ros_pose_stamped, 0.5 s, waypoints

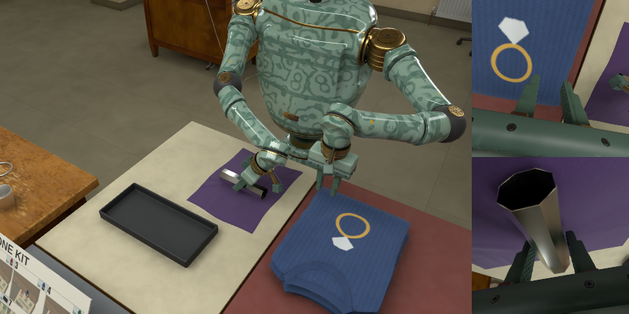R 461 0 28, -1 -53 -85, 100 1 -1, 43. L 477 278 173, 0 0 -100, 2 -100 0, 30. Base. Camera 1224 511 898, -63 -44 -64, -57 82 0
right_pose: {position: {x: 0.4607, y: -0.0003, z: 0.0283}, orientation: {x: 0.675, y: 0.684, z: -0.199, w: 0.192}}
right_gripper: {position: 0.0431}
left_pose: {position: {x: 0.4767, y: 0.2784, z: 0.1735}, orientation: {x: 1.000, y: 0.009, z: 0.000, w: 0.000}}
left_gripper: {position: 0.0301}
base: {forward: 0.0000, left: 0.0000, turn_left: 0.000}

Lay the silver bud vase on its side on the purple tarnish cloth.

right_pose: {position: {x: 0.4610, y: 0.0000, z: 0.0248}, orientation: {x: 0.675, y: 0.684, z: -0.199, w: 0.192}}
right_gripper: {position: 0.0391}
left_pose: {position: {x: 0.4764, y: 0.2782, z: 0.1736}, orientation: {x: 1.000, y: 0.009, z: 0.001, w: 0.000}}
base: {forward: 0.0002, left: -0.0002, turn_left: 0.000}
